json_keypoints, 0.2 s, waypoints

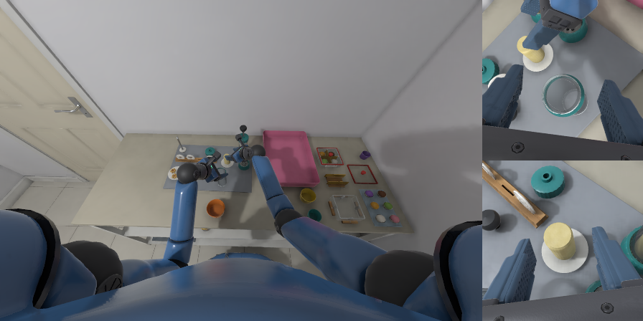R 659 71 118, 47 58 -66, 78 -63 0, 59. L 518 113 193, 59 -36 -72, -76 -55 -35, 78. Base. Camera 103 2 834, 58 1 -81, 3 -100 0
{"right": {"points": [603.0, 1.4, 197.2, 628.7, 96.4, 117.9, 690.3, 46.3, 117.6]}, "left": {"points": [446.7, 155.9, 280.2, 480.4, 86.3, 176.2, 555.0, 139.9, 210.8]}, "base": [0.0, 0.0, 0.000]}

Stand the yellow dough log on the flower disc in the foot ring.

{"right": {"points": [601.1, 12.6, 189.2, 625.8, 108.7, 110.9, 688.3, 59.6, 110.7]}, "left": {"points": [448.7, 182.0, 278.5, 486.0, 94.3, 190.6, 544.3, 173.2, 191.3]}, "base": [0.0, 0.2, 0.000]}
